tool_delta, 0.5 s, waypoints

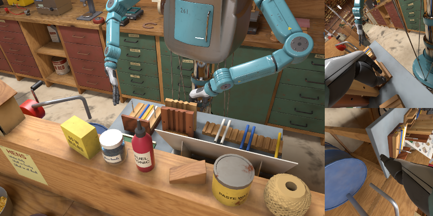R -360 762 1045, -70 60 -39, 65 31 -69, 28, tips 55 104 74, 27 143 97, 4 150 106. L 117 752 882, 2 100 3, 91 0 -42, 5, tips 15 -33 125, 15 -61 125, 6 -43 74. Base. Camera 835, -4 64 77, 100 6 0

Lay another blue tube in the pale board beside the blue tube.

R500500500500500500499t500500500i500500500m500503496 L521695522500497502501t500500500i500499500m500500500 B500500500
